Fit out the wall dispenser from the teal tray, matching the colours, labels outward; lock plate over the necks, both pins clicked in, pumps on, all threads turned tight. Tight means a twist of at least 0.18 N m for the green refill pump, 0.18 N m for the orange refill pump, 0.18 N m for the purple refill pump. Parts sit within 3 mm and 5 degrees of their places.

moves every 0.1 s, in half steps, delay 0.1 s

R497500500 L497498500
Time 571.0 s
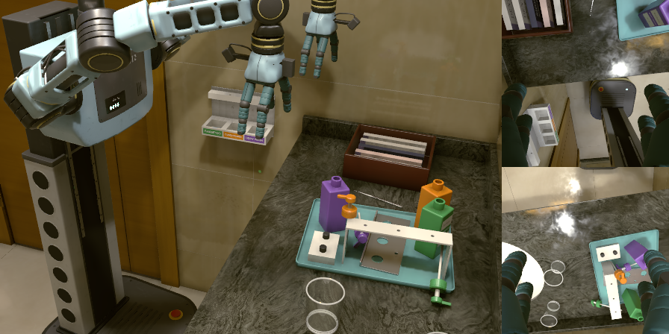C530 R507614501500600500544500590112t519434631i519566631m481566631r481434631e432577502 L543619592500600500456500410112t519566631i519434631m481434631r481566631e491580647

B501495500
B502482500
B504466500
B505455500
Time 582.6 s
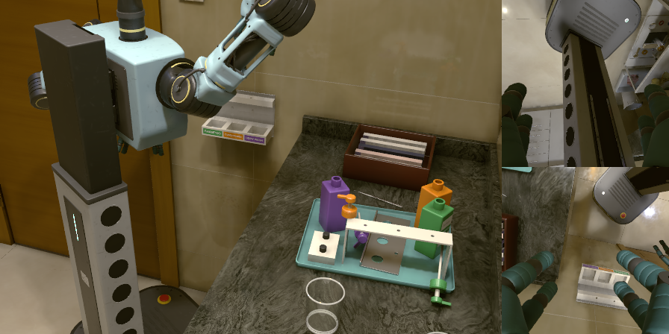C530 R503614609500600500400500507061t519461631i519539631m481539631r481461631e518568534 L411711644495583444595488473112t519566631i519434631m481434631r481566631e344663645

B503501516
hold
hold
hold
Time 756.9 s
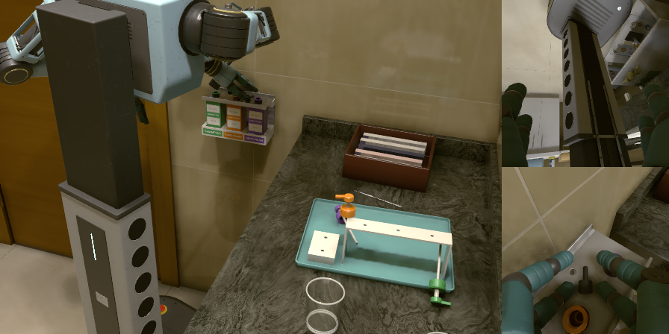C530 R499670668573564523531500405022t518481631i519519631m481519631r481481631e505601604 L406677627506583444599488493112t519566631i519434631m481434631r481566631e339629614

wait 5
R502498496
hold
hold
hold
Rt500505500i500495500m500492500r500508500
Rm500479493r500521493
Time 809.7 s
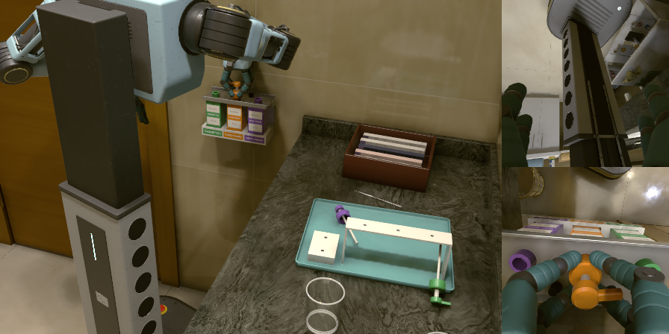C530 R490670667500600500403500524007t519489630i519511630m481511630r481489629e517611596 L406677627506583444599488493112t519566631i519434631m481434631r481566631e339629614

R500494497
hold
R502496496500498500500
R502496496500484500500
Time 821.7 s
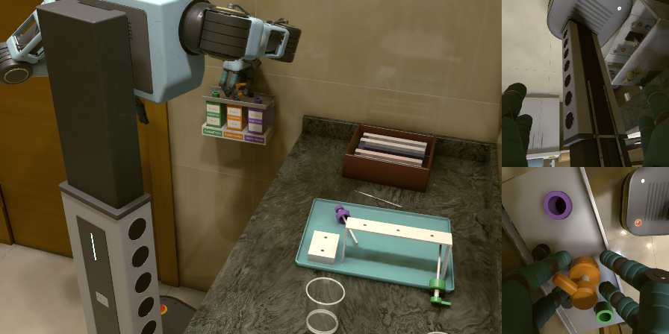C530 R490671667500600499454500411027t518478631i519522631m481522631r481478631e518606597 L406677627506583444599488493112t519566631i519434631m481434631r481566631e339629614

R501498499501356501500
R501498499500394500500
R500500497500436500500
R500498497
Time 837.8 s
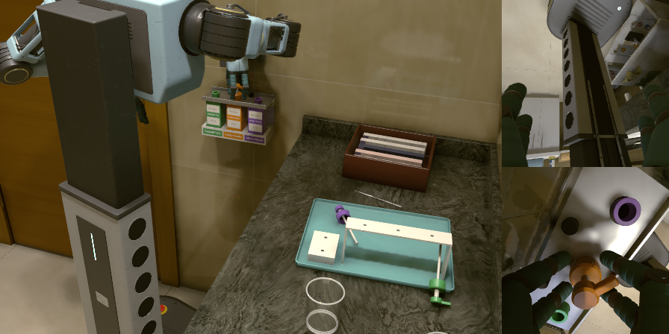C530 R490672667501600500519500402026t518480631i519521631m481519631r481479631e518604597 L406677627506583444599488493112t519566631i519434631m481434631r481566631e339629614

R502500496500504500500t500506500i500495500m500496500r500506500
R500500497501508501500t500505500i500495500m500495500r500506500
R500500497501512501500t500502499i500497499m500496499r500504499
R500498497500518500500t500505497i500491496m500491496r500510496
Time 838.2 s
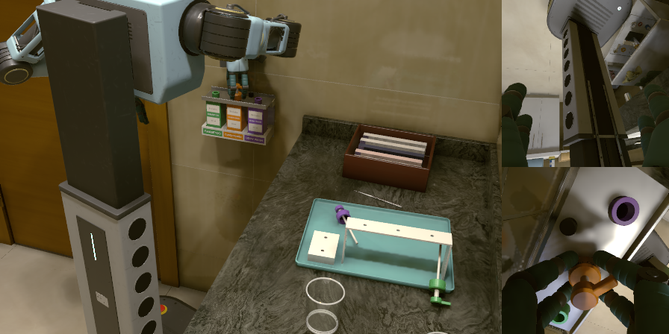C530 R490672667500600500516500401012t518486631i519515631m481515631r481484632e519605597 L406677627506583444599488493112t519566631i519434631m481434631r481566631e339629614

R500498497500530500500t500507496i500487494m500487494r500514493
R500498497500564500500t500507497r500513494
R500498497500600500500i500491496
R502496496500628500500r500513495
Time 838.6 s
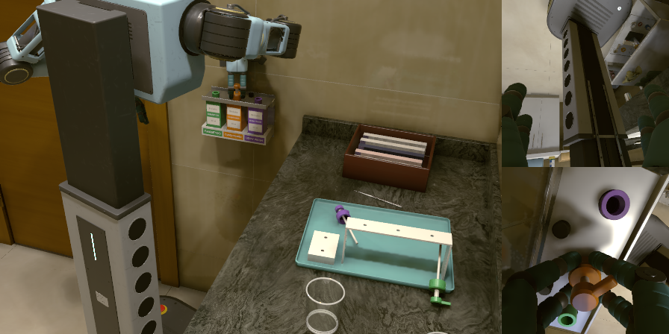C530 R490672667500600500488500401006t519489629i519511629m481512630r481486630e519605597 L406677627506583444599488493112t519566631i519434631m481434631r481566631e339629614

R502496496500642500500t500506498i500490496m500488495r500514494e493516498
R500498497500648500500t500507497i500489495m500486494r500516493
R500498497500650500500t500508497i500487495m500485493r500517492
R502498496500652500500m500485493
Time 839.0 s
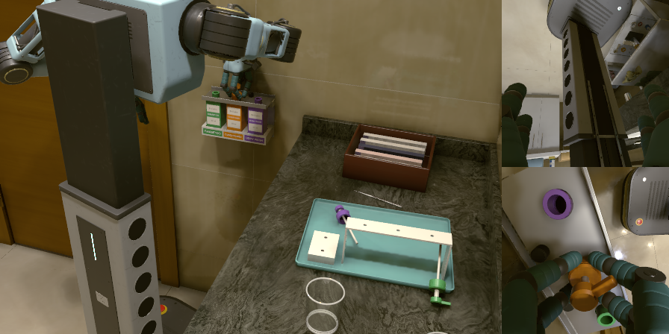C530 R490672667500600500423501436005t519490629i519510629m481512630r481487630e518608596 L406677627506583444599488493112t519566631i519434631m481434631r481566631e339629614

R502496496499652501500r500517492
R502496496499652501500
R502498496499652501500
R502498496500652500500
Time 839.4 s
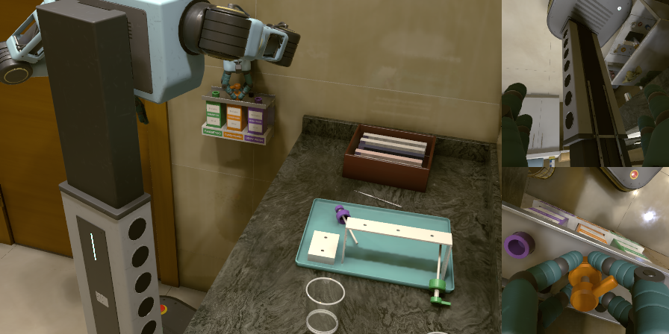C530 R490672667500600500401500511004t519490629i519510629m481512630r481487630e517610596 L406677627506583444599488493112t519566631i519434631m481434631r481566631e339629614

R502498496500644500500
R502496496501606501500
R502496496501564501500
hold
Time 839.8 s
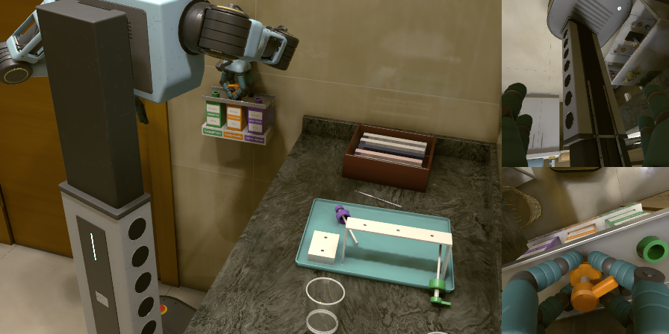C530 R490672668500600500426501567004t519490629i519510629m481512630r481487630e516611596 L406677627506583444599488493112t519566631i519434631m481434631r481566631e339629614

hold
hold
hold
R502496496501498501500t499505498i500490496m500488495r500513495
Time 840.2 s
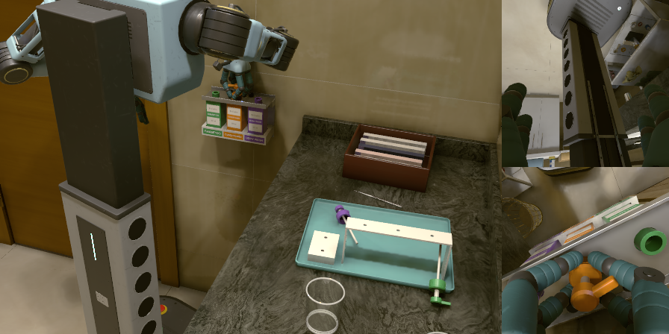C530 R490672667501600500430501571004t519490629i519510629m481512630r481487630e516612596 L406677627506583444599488493112t519566631i519434631m481434631r481566631e339629614

R502496496501496501500t500502500i500497499m500496499r500504499
R502494496501492501500t500499500i500501500m500501500r500499500
R502492493501488501500t500497500i500503500m500503500r500497500
R500492494500480500500t500495500i500504500m500504500r500495500
R500494494500468500500t500491501i500507500m500507500r500493500
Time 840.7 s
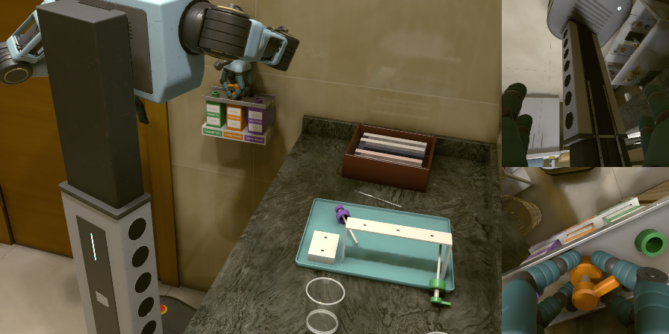C530 R490672667500600500425501566014t519486629i519516630m481517631r481483631e517611595 L406677627506583444599488493112t519566631i519434631m481434631r481566631e339629614

R500494497500434500500t500492501i500507500m500507500r500495500
R500496497501400501500i500507500m500506500
R500498497500372500500i500505501m500502500
R500500497500358500500t500499501i500502501
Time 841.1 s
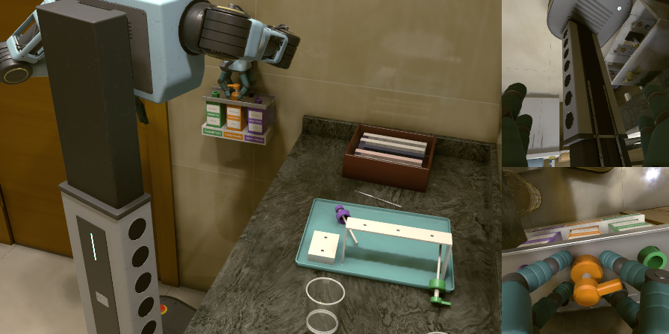C530 R490671667500600500405500530027t519480630i519523630m481523631r481479631e517610596 L406677627506583444599488493112t519566631i519434631m481434631r481566631e339629614

R500500497500352500500i500499501
R500498497500350500500
R500500494500348500500
R502500493500348500500
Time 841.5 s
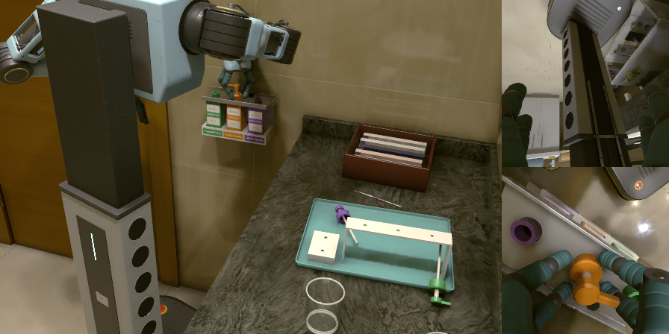C530 R490671668500600500411500454025t519479631i519520631m481522631r481479631e518607596 L406677627506583444599488493112t519566631i519434631m481434631r481566631e339629614

R502500493500348500500
R502500496500348500500
R501502499500348500500
R500504500500356500500
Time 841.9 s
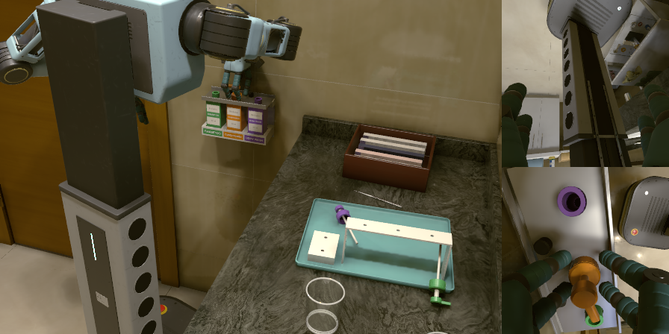C530 R490672667500600500482500402027t519479631i519521631m481522631r481479631e519605597 L406677627506583444599488493112t519566631i519434631m481434631r481566631e339629614

R501504499500392500500
R500500497m500500501
hold
hold
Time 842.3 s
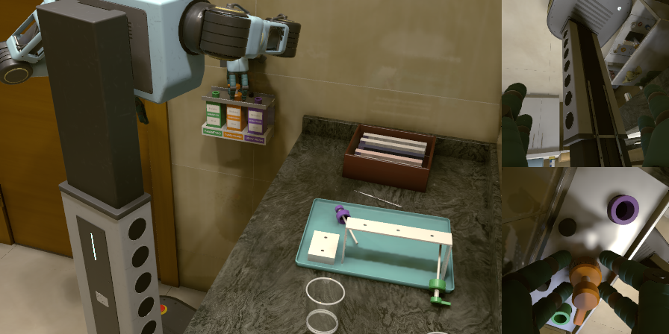C530 R490672667500600500518500402027t519479631i519522631m481519630r481479631e518605597 L406677627506583444599488493112t519566631i519434631m481434631r481566631e339629614

Rm500504502
hold
Rt499505500i500494500m500498501r500504500
Rm500496501
R500500497501504499500t500505500m500496500
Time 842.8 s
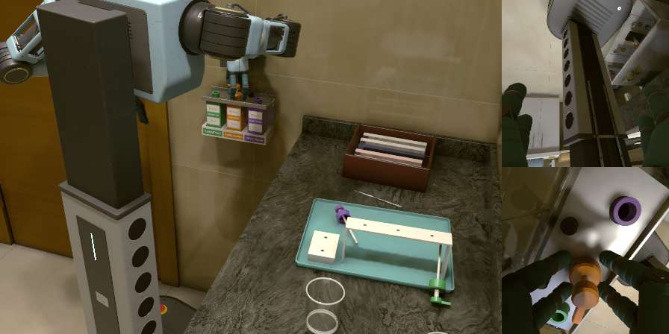C530 R490672667500600500519500402020t518482631i519518631m481517631r481481631e518605597 L406677627506583444599488493112t519566631i519434631m481434631r481566631e339629614

R500500497501508499500t500505500i500494500m500495500r500504501
R500498497500512500500t500504500r500504501
R500498497500518500500t500503500m500499500r500504500
R501498499500530500500t500503499i500496498m500495498r500504498
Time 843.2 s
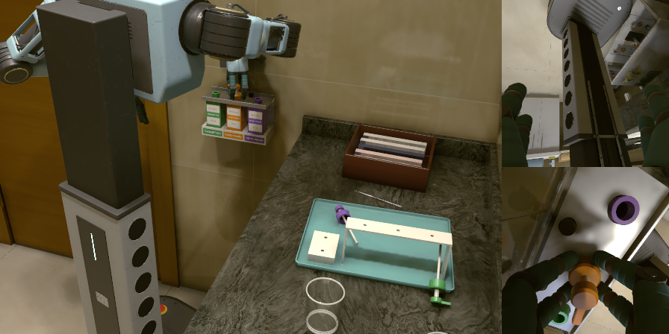C530 R490672667500600500515500401011t519486631i519513631m481514632r481484632e518605597 L406677627506583444599488493112t519566631i519434631m481434631r481566631e339629614

R500500497500564500500t500506497i500491496m500489495r500509496
R502500496500600500500t500507496i500490495m500487494r500510495
R500498497500628500500t500506497i500490496m500488495e496516496
R501498499500642500500t500507497i500489495m500486494r500512495
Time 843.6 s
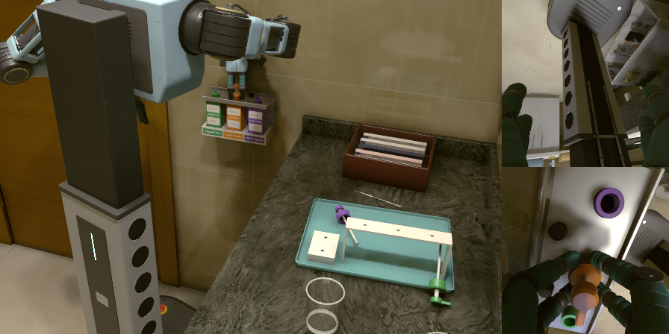C530 R490672667500600500471500404004t519490629i519510630m481513630r481486630e518606597 L406677627506583444599488493112t519566631i519434631m481434631r481566631e339629614

R500498497500648500500t500507497i500487494m500484493r500514494
R501498499501650499500t500508496i500486493m500482492r500516493
R502498496501652499500t499508497i500486493r500517493
R503498497500652500500t499508497i500486493m500482492
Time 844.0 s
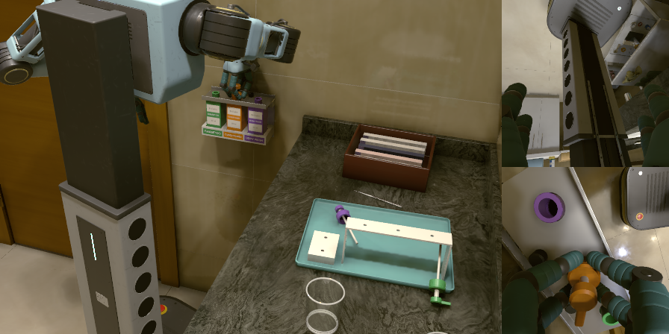C530 R490673667500600500417500444002t519491629i519509629m481512630r481487630e518608596 L406677627506583444599488493112t519566631i519434631m481434631r481566631e339629614

R503498497500652500500
R503498497500652500500
R502498496500652500500
R502498496500644500500
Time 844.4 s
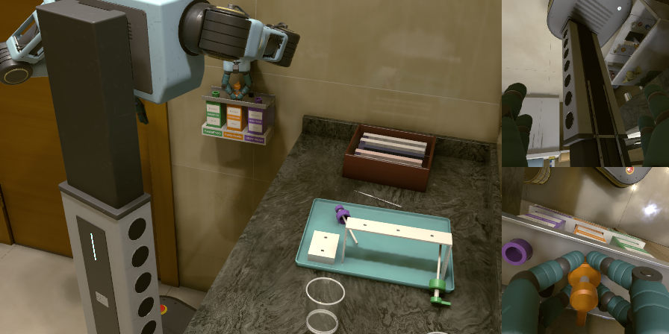C530 R490673667500600500405500531001t519492629i519509629m481512630r481488630e517610596 L406677627506583444599488493112t519566631i519434631m481434631r481566631e339629614

R502498496500608500500
hold
hold
hold
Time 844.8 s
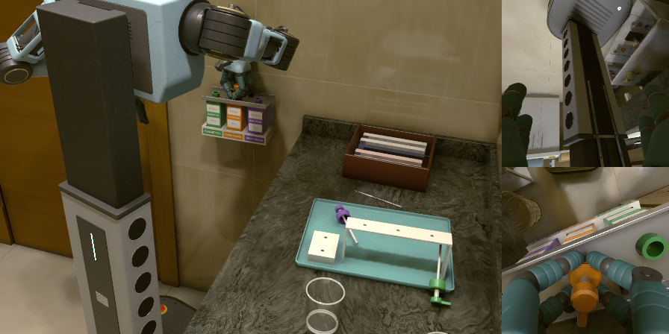C530 R490673668500600500428500569001t519491629i519509629m481511630r481488630e516611596 L406677627506583444599488493112t519566631i519434631m481434631r481566631e339629614

Rt499507497i500487494m500484492r500514493
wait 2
R503496494500498500500t500506497i500488494m500485493r500513494
R503494494500496500500t500500499i500495497m500492496r500506497
R503492494500492500500t499492501i500506500m500503499r500496500
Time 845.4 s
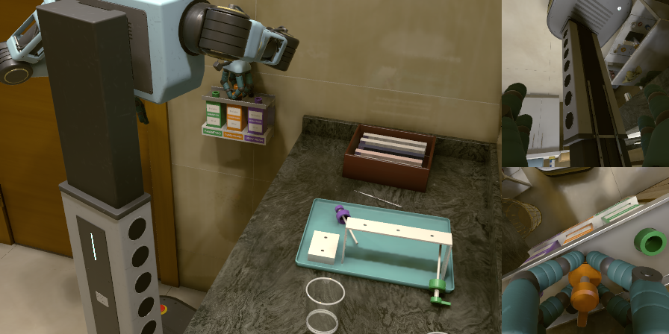C530 R490673668500600500429500571002t519491629i519509630m481512630r481488630e516612596 L406677627506583444599488493112t519566631i519434631m481434631r481566631e339629614

R502490493500488500500t499488502i500512501m500509500r500491501
R502490493500480500500t499488502i500512502m500510501r500490501
R500492494500468500500t500492501i500511501m500509501
R500498497500436500500t500497501i500505501m500504501r500497501
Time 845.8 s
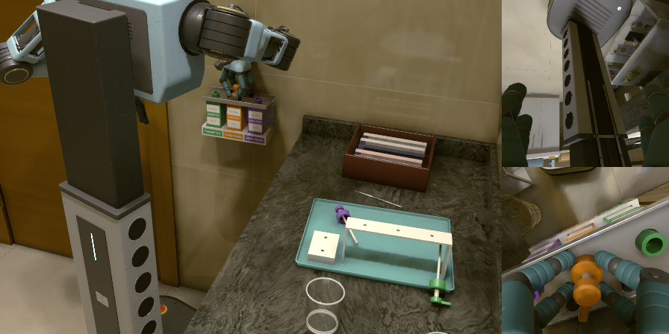C530 R490671667500600500423500564026t518479631i519521631m481521631r481479631e517611595 L406677626506583444599488493112t519566631i519434631m481434631r481566631e339629614

R499500499500400500500i500501500m500501500
R499500499500372500500m500499500
R500498497500356500500
R500498497500352500500i500499500
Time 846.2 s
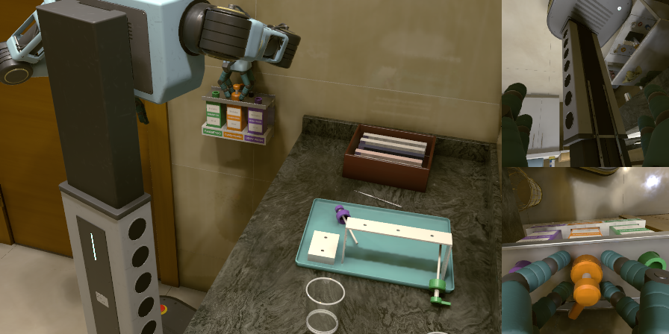C530 R490672667500600500402500521029t518478631i519523631m481522631r481478631e517609596 L406677627506583444599488493112t519566631i519434631m481434631r481566631e339629614

R502498496500350500500
R500500494500350500500
R500500494500348500500
R500500494500348500500
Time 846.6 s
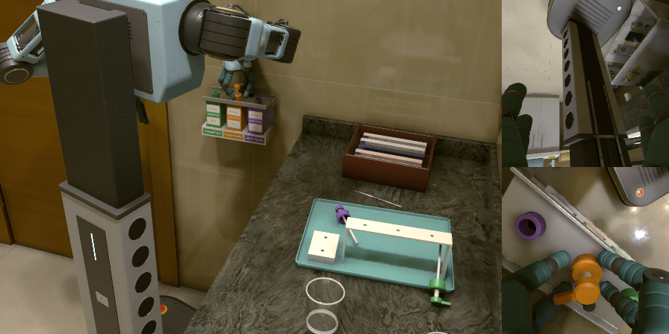C530 R490671667500600500417500445025t518478632i519519630m481522631r481478631e518607597 L406677627506583444599488493112t519566631i519434631m481434631r481566631e339629614

R502500496500348500500i500503501
R501502499500348500500
R501504499500356500500i500501500
R500504500501394501500
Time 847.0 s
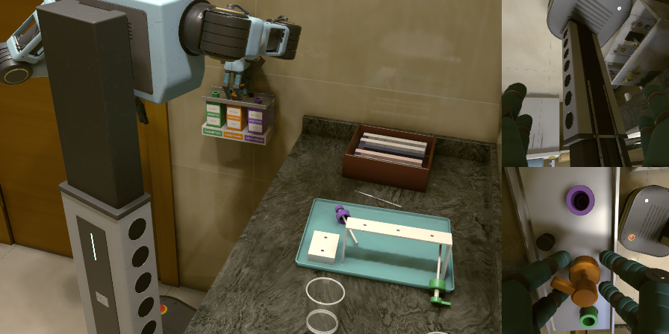C530 R490672667500600499491499400028t518478632i519522631m481521631r481478631e518605597 L406677627506583444599488493112t519566631i519434631m481434631r481566631e339629614

R500502497501436501500
hold
Rm500503501
Rm500505501
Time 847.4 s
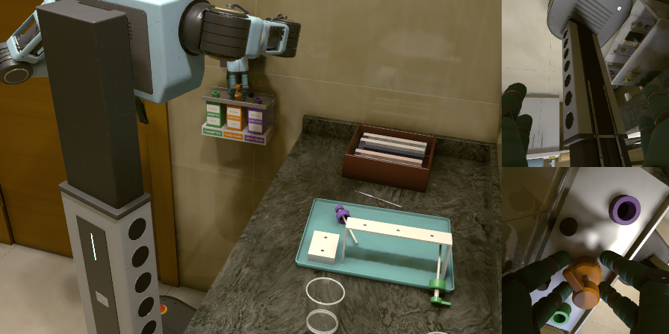C530 R490672667500600500519500402028t518478632i519522631m481518630r481478631e518605597 L406677627506583444599488493112t519566631i519434631m481434631r481566631e339629614

Rm500506501
Rt500506499i500494500m500499501r500506499
R502500496501502499500i500490500m500498501r500506500
R502500496501504499500t500506500i500495500m500497501r500506500
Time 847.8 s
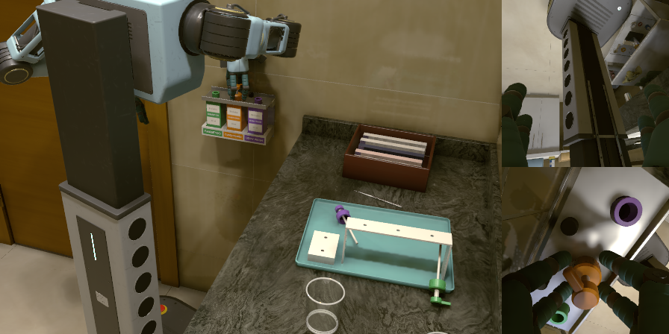C530 R490672667500600500519500402017t518483631i519516631m481516631r481483631e519605597 L406677627506583444599488493112t519566631i519434631m481434631r481566631e339629614

R500500497500508500500t500505500i500495500m500497501r500505500
R500500497500512500500t500504500i500497500m500496500r500501500
R500500497500518500500t500502499i500495498m500496498r500506498
R500498497500530500500t500504498i500490496m500491496r500511496
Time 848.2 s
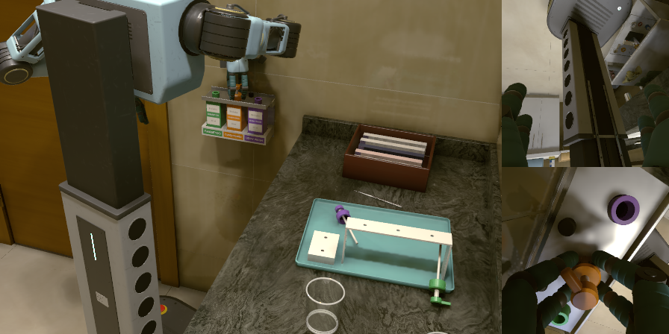C530 R490673667500600500512500401010t518486631i519512631m481514631r481485631e518605597 L406677627506583444599488493112t519566631i519434631m481434631r481566631e339629614

R501498499500566500500t500506497i500488495m500488495r500514494
R501498499500606500500t500506497r500512495
R500498497500636500500t500507498i500490496m500489496r500512495e494516497
R500498497500652500500i500489496m500488496r500513495
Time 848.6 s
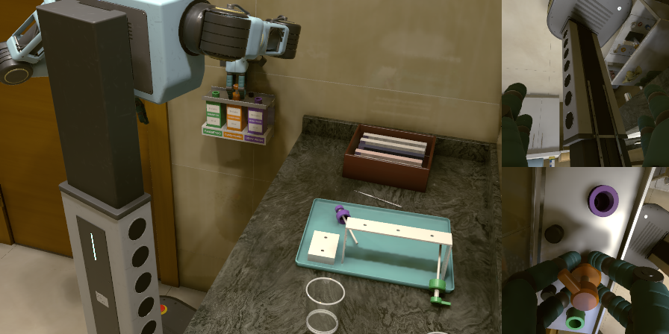C530 R490673667500600500469500405005t519489629i519510630m481512630r481487630e518606597 L406677627506583444599488493112t519566631i519434631m481434631r481566631e339629614

R500498497500656500500t500507498i500487495m500486495r500515494
R500498497500660500500t500508496i500485493m500485493r500517493
R502498496500660500500m500484492r500517492
R502498496500660500500t500509496i500484492m500483492r500518492
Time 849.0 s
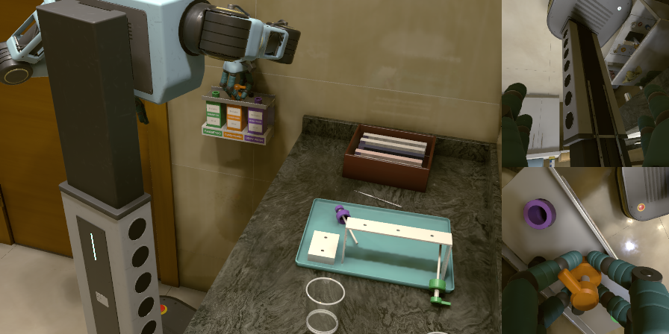C530 R490673667500600500405500469003t519490629i519509630m481511630r481488630e518608596 L406677627506583444599488493112t519566631i519434631m481434631r481566631e339629614

R502498496500660500500
R502496496500654500500r500518492
R502496496500624500500
R503496497500588500500
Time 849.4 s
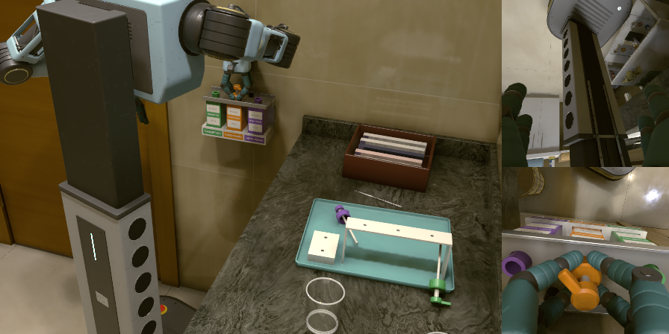C530 R490673667500600500407500537002t519491629i519509630m481511630r481489630e517611596 L406677627506583444599488493112t519566631i519434631m481434631r481566631e339629614

R503496497500560500500
R502496496500544500500
R502496496500538500500
R502496496500534500500
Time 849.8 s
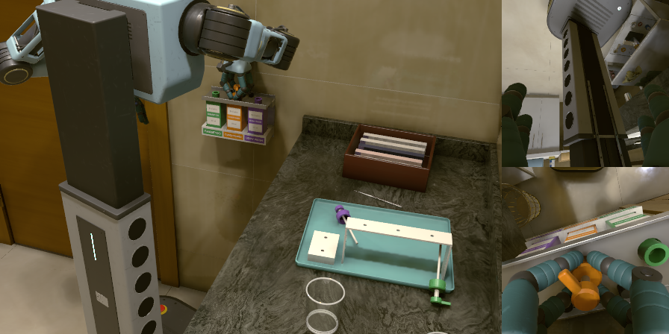C530 R490673667500600500422500562003t519491629i519509630m481511630r481489630e517611596 L406677627506583444599488493112t519566631i519434631m481434631r481566631e339629614

R503496497500524500500
hold
hold
hold
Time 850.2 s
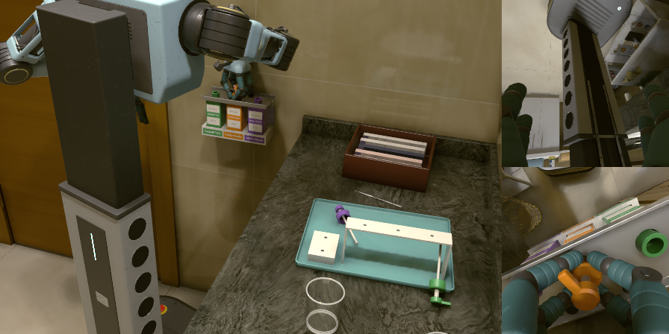C530 R490673667500600500429500570003t519491629i519509630m481511630r481489630e516611596 L406677627506583444599488493112t519566631i519434631m481434631r481566631e339629614

R502496496501502499500
hold
Rt499507497i501484492r501517492
R503496497500500500500
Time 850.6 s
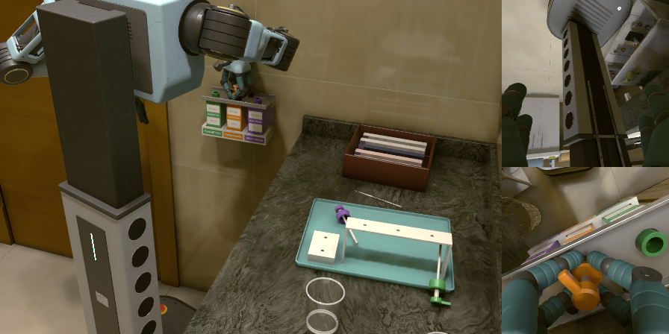C530 R490673667500600500429500571003t519491629i519509630m481511630r481489630e517612595 L406677627506583444599488493112t519566631i519434631m481434631r481566631e339629614

hold
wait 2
R503496497500498500500t499505498i501488494m501487494r501513494
R502494496500496500500t500502499i500496498m500495498r500504498
R502490496500492500500t500499500i500501500m500501500r500499500
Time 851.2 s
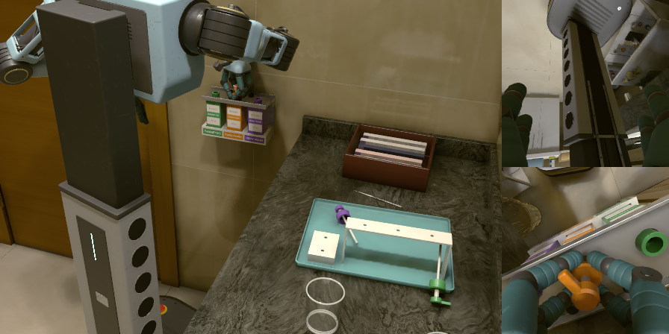C530 R490673667500600500429500570003t519490629i519509630m481511630r481489630e517612596 L406677627506583444599488493112t519566631i519434631m481434631r481566631e339629614

R502488496500488500500t500497500i500503500m500503500r500497500
R502488496500482500500t500495500i500504500m500504500r500496500
R500490494500470500500t499490501i500509500m500508500r500491500
R500494494500436500500t499488502i500510500m500508500r500491500
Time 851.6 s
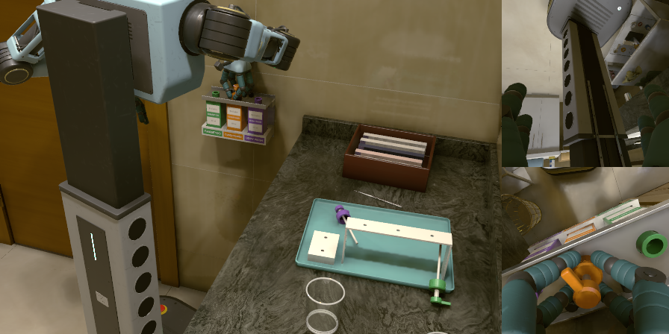C530 R490672667500600500425500566013t519486629i519515631m481516631r481485631e517611596 L406677627506583444599488493112t519566631i519434631m481434631r481566631e339629614

R500500497500400500500t499493501i500509500m500505500r500494500
R501500499500372500500t500498501i500503500r500498500
R500500497500358500500
R500498497500352500500i500498500
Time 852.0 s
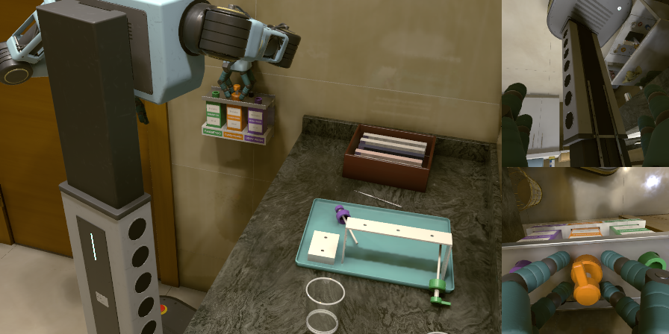C530 R490672667500600500402500521029t518478631i519523631m481522631r481478631e518609596 L406677627506583444599488493112t519566631i519434631m481434631r481566631e339629614

R500498497500350500500
R502502496500348500500
R502506496500356500500i500501501
R502506496500394500500
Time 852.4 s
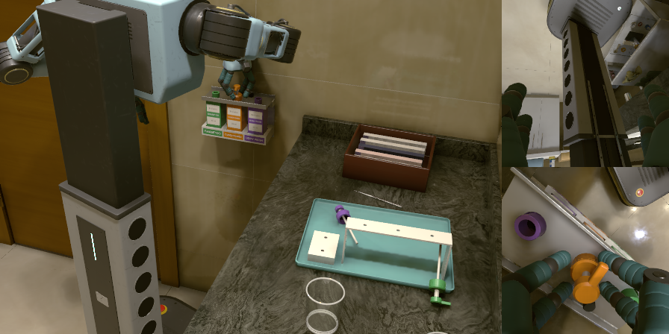C530 R490672667500600500417500445025t519478631i519519630m481522631r481478631e518607597 L406677627506583444599488493112t519566631i519434631m481434631r481566631e339629614

R502502496500436500500i500503501
R500500497
Ri500504501
hold
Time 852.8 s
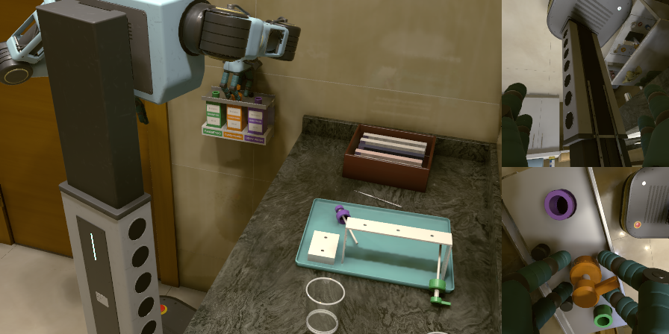C530 R490672667500600499443499418026t519478631i519520631m481522631r481478631e518606597 L406677627506583444599488493112t519566631i519434631m481434631r481566631e339629614

hold
R500502497501502499500t500505500i500497501m500494500r500505500
R500502497501506499500i500496500m500490500r500510500
R500502497500508500500t500505500i500495500m500495500r500504500
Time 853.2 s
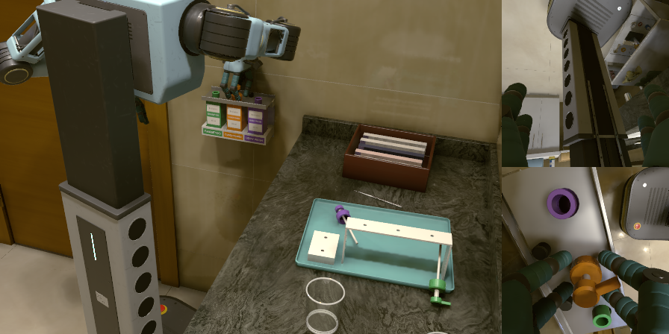C530 R490672667500600500442500418021t519482631i519519631m481518631r481482631e518606597 L406677627506583444599488493112t519566631i519434631m481434631r481566631e339629614

R500500497501512501500t500505500i500495500m500495500r500505500
R500500497501520501500t500505500i500495500m500501500r500500501
R502500496500528500500t500502499i500497499m500496499r500504499
R500498497500534500500t500504497i500491496m500490496r500510496
